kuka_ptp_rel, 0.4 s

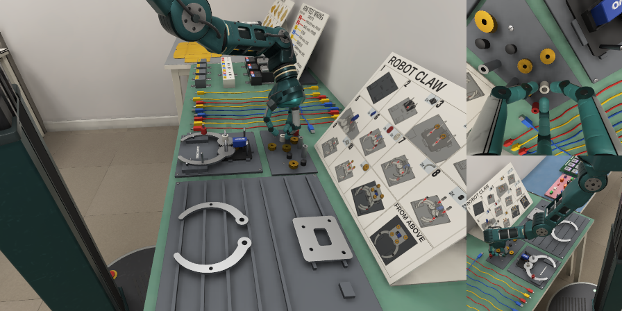R joints 0 28 49 -40 -84 -77, 511 -74 32, 0 0 -100, 12 99 0, 25, tips 0 -21 152, 18 10 152, -18 10 152. Torso joints 811. Base. Camera 17 -581 446, 43 69 -58, 84 -54 -2

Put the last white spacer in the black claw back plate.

PTP_REL {A1 -0.04, A2 1.07, A3 -4.20, A4 -0.24, A5 2.35, A6 2.06}
GRIP(24.2)
